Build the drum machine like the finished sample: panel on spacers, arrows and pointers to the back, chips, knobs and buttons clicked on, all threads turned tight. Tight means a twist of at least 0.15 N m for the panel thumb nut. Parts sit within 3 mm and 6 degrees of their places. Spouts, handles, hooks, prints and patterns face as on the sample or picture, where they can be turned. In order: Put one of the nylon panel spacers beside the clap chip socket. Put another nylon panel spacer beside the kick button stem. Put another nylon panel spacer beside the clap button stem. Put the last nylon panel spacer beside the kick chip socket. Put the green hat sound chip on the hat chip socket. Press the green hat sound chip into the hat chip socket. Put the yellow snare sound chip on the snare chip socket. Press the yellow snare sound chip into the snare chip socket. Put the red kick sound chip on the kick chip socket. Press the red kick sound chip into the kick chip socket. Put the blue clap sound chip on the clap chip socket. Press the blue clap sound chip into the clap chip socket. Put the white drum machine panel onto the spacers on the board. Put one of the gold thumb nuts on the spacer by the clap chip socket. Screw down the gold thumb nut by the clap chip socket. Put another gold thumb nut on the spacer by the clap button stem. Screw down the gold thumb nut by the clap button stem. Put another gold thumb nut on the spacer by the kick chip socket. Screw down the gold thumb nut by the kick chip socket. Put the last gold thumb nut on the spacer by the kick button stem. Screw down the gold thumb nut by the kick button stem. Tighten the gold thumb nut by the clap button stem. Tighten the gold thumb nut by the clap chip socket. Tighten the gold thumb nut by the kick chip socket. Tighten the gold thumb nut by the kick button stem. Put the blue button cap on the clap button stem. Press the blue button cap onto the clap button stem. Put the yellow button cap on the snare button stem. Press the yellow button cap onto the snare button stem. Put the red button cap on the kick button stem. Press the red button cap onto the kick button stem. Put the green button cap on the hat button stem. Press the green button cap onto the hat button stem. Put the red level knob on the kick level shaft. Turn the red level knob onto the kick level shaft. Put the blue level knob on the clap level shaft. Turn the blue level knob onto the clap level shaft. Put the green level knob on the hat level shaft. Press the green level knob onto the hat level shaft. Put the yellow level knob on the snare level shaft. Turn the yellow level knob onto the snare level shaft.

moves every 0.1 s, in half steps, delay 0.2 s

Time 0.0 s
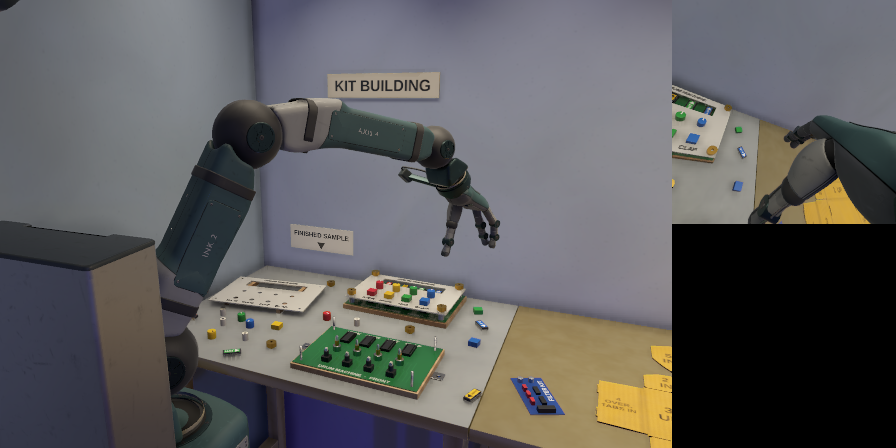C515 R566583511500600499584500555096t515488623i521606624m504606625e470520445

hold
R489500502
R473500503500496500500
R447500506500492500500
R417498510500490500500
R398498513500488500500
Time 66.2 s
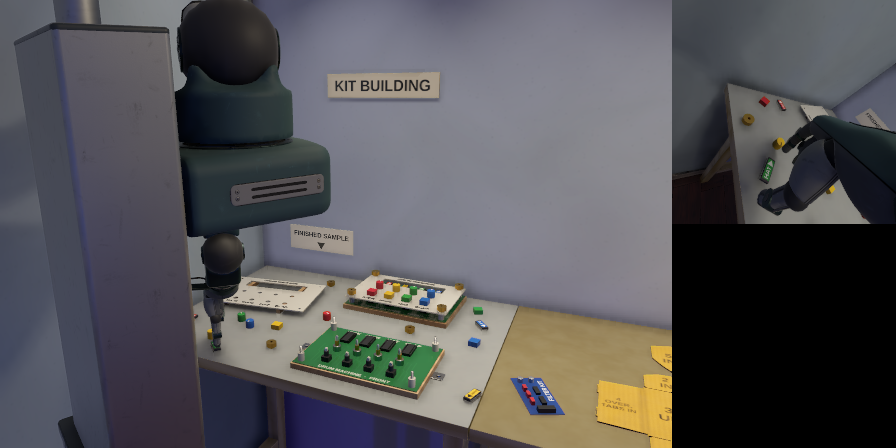C515 R437628508498600499473500596042t516508624i515585625m507544574e446488494

hold
R500500500
hold
hold
R498506506t500506500i500495500
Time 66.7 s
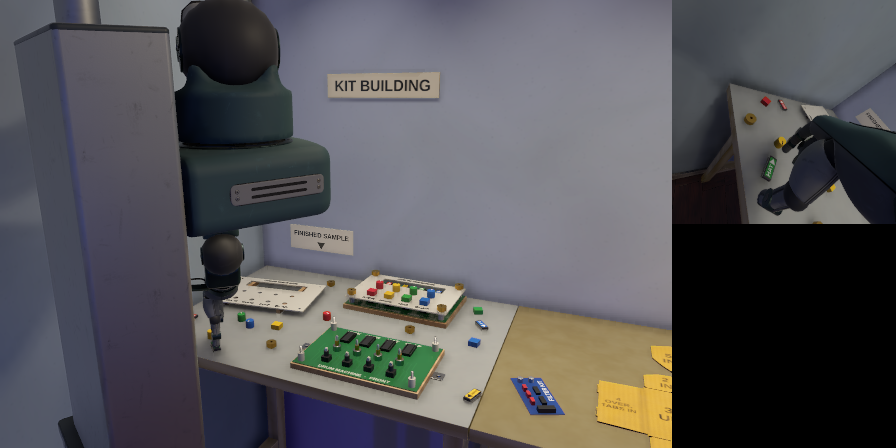C515 R437628508498600499473500596042t516508624i515585625m507544574e446488494

R495512511
R495520511i500495500
R497526508t500504500i500495500
R499524504i500495500
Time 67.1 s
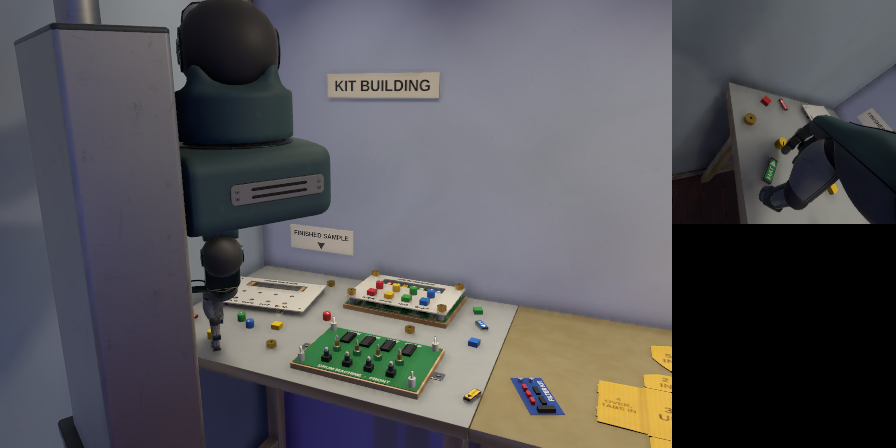C515 R436631510498600499473500596034t516513624i515580625m507544574e446491494

R500518500t500503500i500495500
R501512498t500503500i500495500
R500504500t500504500i500495500
Rt500504500i500495500
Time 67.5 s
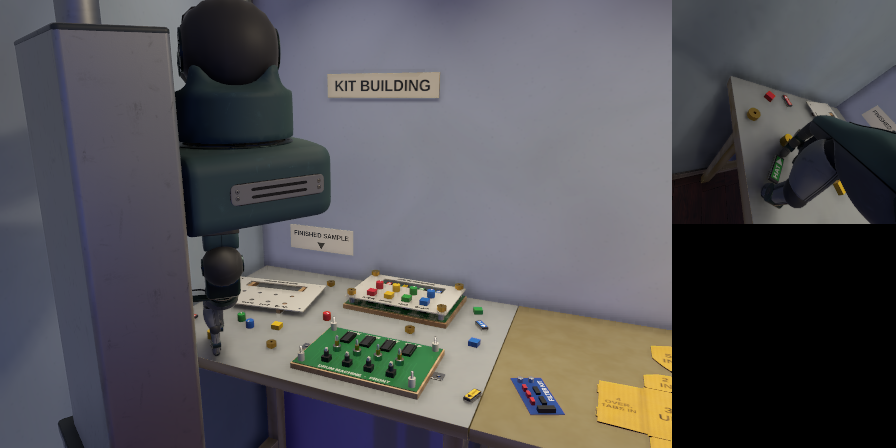C515 R436635510498600499473500596028t516516624i515575625m507544574e446495494

Rt500504501i500494500
Ri500494500
Rt499504500i500494500
Rt499505500
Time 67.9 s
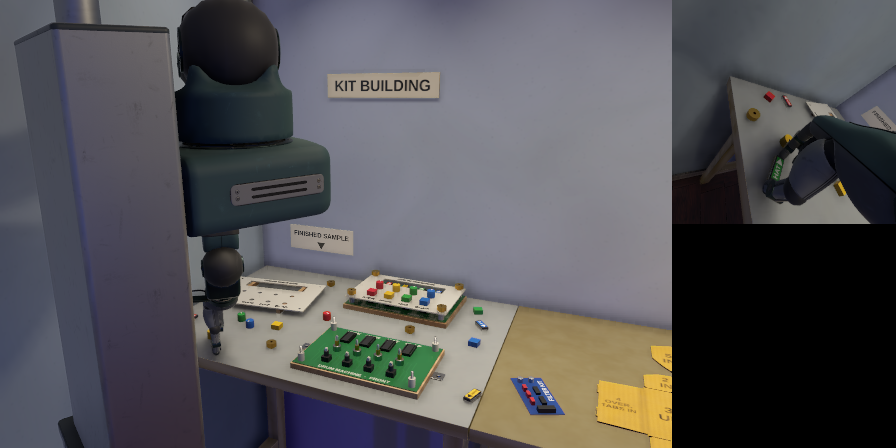C515 R436635511497600500473500596022t516521625i515572626m507544574e446495494

Rt500505499i501494499
Rt501508498i501489497m500500497
Rt501512497i502485496
Rm500500497
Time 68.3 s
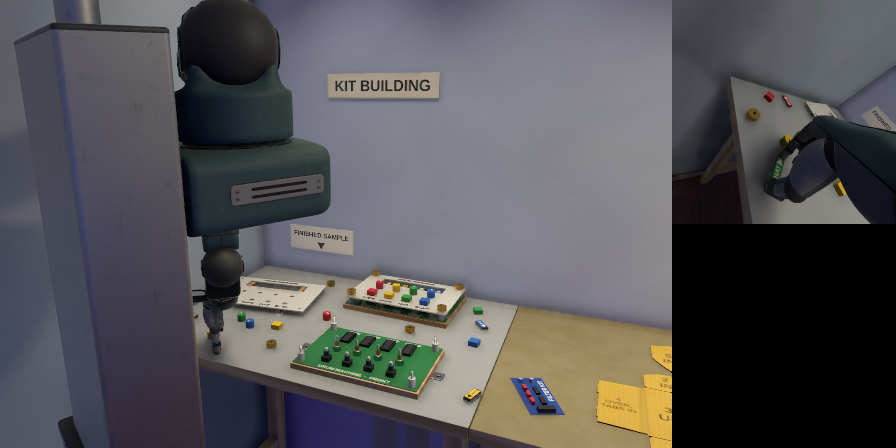C515 R436635511497600500473500596020t515522624i515570626m507544572e446495494

Rm500500497
Rm500500497
Rm500500497
R501500498
R501486498m500500497
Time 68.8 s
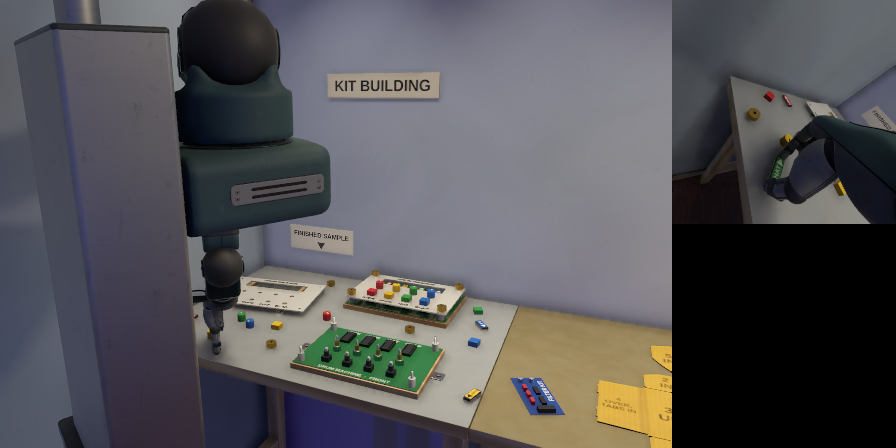C515 R436635511498600500473500596019t515522624i515570625m507544569e446495494

R503468500
R514442500500504500500
R532428503500508500500m500500497
R563442505500516500500
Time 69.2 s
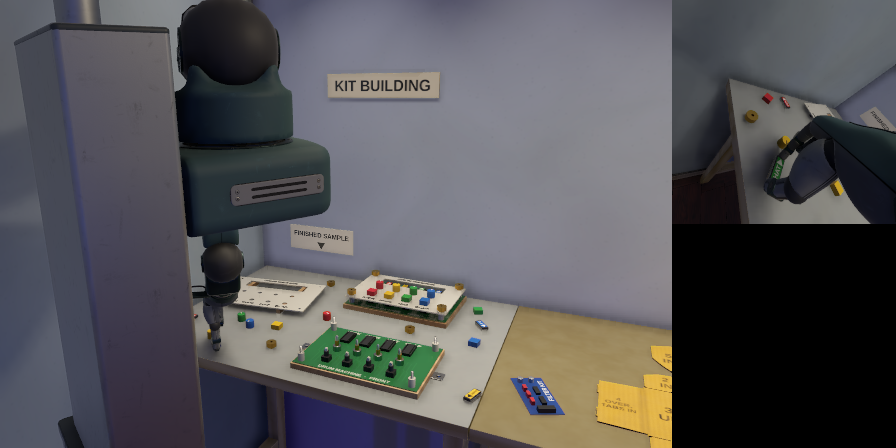C515 R437630510498600499473500596020t515522624i515569625m507544566e447488494

R586466507500522500500
R600486507500526500500
R605496508498528499500
R607500504500528497500
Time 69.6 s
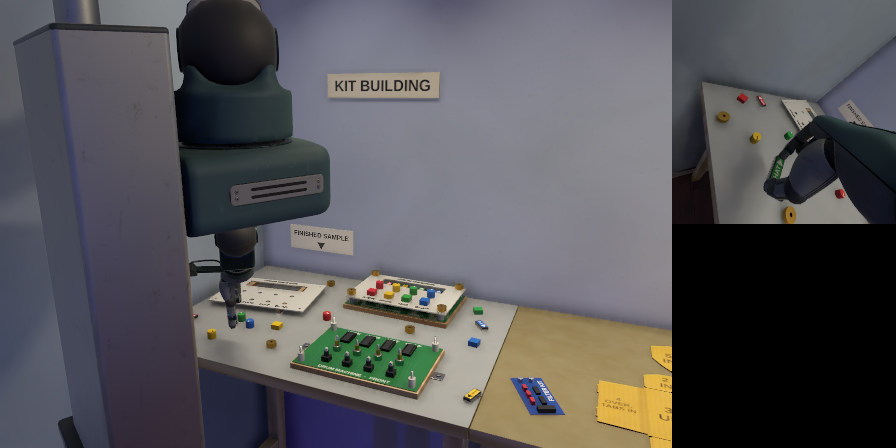C515 R454619512498600500489500599020t515522624i515569625m507544563e460479496

R608500503501528498500
R608500500501528498500
R608500496500528497500
R607500490500528497500
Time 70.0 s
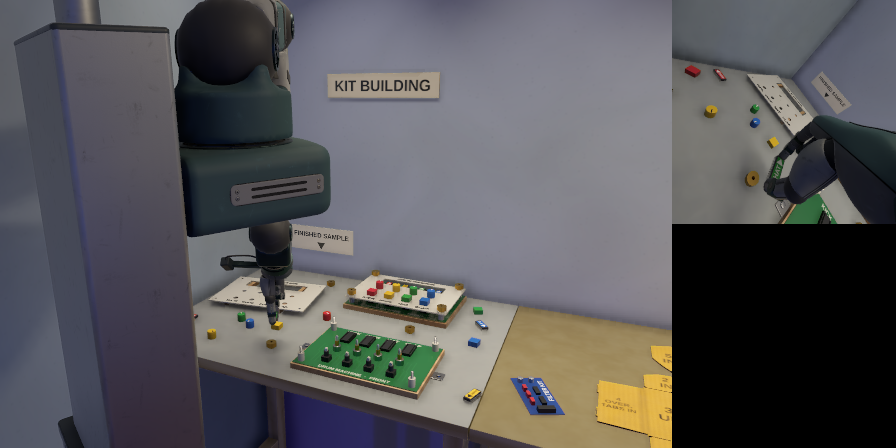C515 R473619513498600500508500600020t515522624i515569625m507544563e479479497

R607500487500528497500
R605500483500528497500
R605500479500528497500
R605500476500528497500
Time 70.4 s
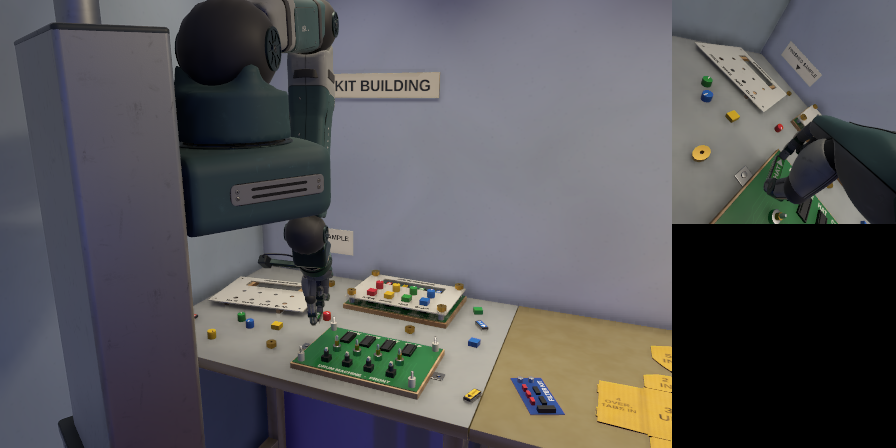C515 R495619511499600500528500596020t515522624i515569625m507544563e497479493

R603504475500526497500t502513497m500501500
R597520478500524497500
R581536482498520499500
R551540487498512499500
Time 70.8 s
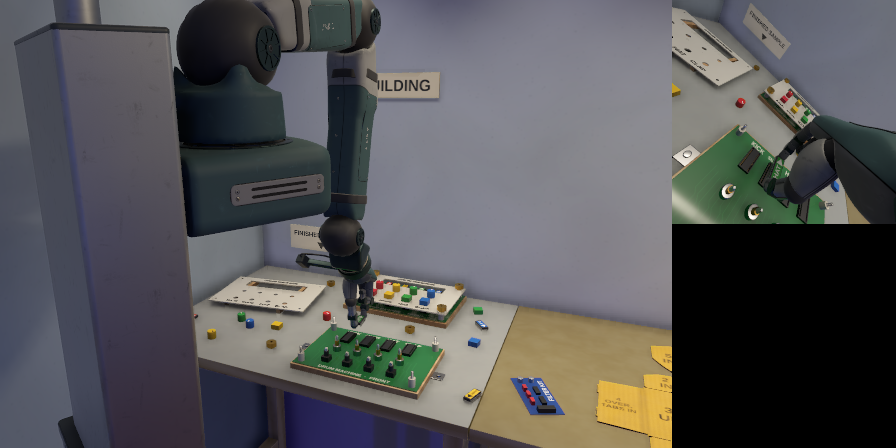C515 R517620506500600500547500588020t516522624i515569625m507544563e513481487

R525534493
R508520496501502498500
hold
Rt500512498
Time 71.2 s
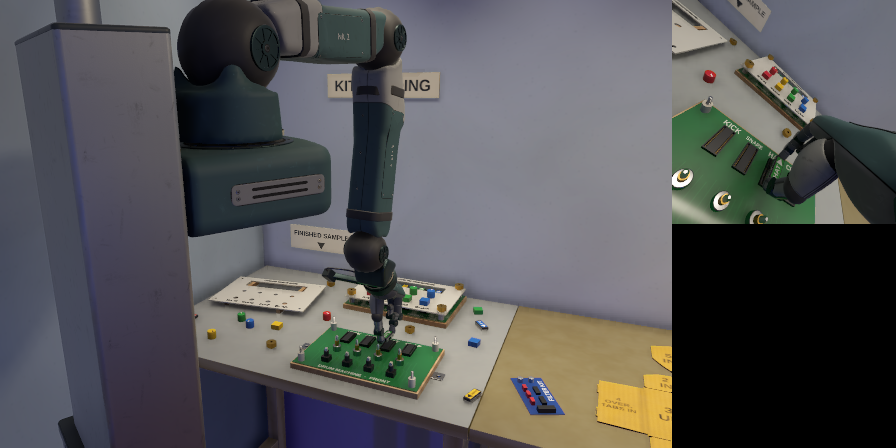C515 R526628504501600499553500584020t517523624i515569625m507545563e518488484

hold
hold
R499504502498494496500
R499508502495488494500
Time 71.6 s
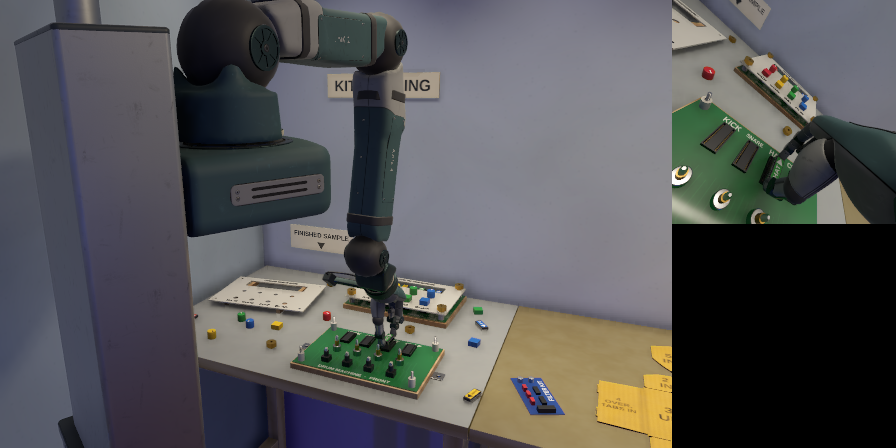C515 R526628504501600500554500584020t516522624i515569625m507545563e518488484

R500508503
R502506501
R502506501
R500506500
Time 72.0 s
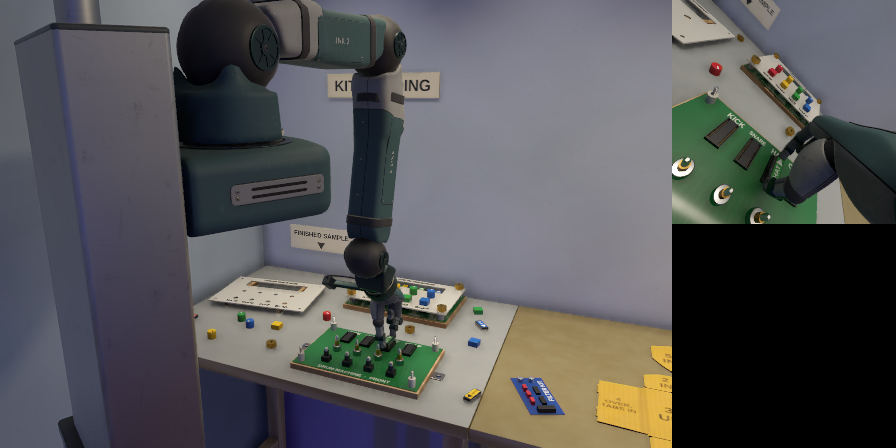C515 R526630504504600498549500587020t516522624i515569625m507545563e518489485

hold
hold
hold
hold
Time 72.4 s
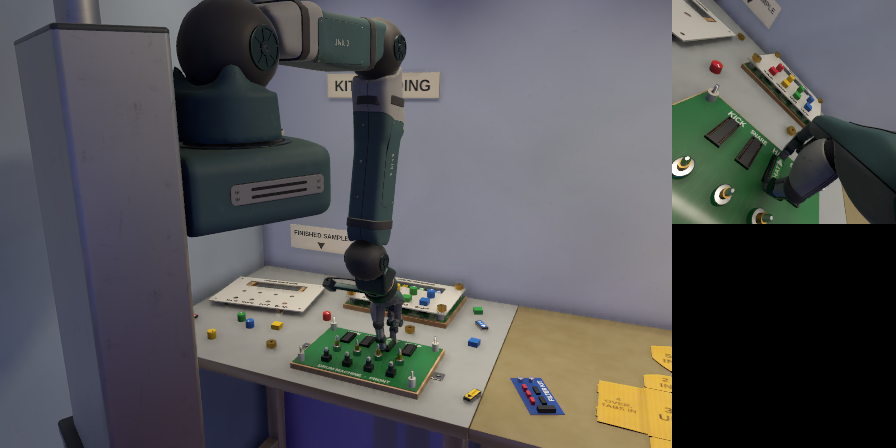C515 R526631504504600498549500587020t516522624i515569625m507545563e518490485

hold
Rt500506499i501494499
Rt501500500i500499500
Rt500498500i500502500
Rt500498500i500503500
Ri500502500
Rt500499500
